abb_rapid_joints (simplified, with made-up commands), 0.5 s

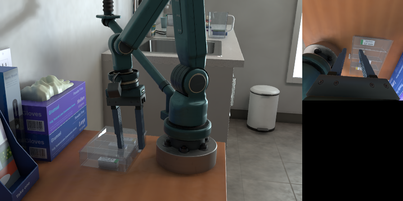R joints 10 0 144 5 41 125, 128 -50 57, -6 7 -100, 65 -76 -10, 40. Camera 499 580 397, -53 -79 -31, -83 56 1
MoveAbsJ [10.2,-0.3,144.1,5.4,40.6,125.0], v10, fine, tool0;
g_MoveTo 39.7;

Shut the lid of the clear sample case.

MoveAbsJ [11.4,-3.8,139.4,5.3,49.3,124.3], v40, fine, tool0;
g_MoveTo 54.1;
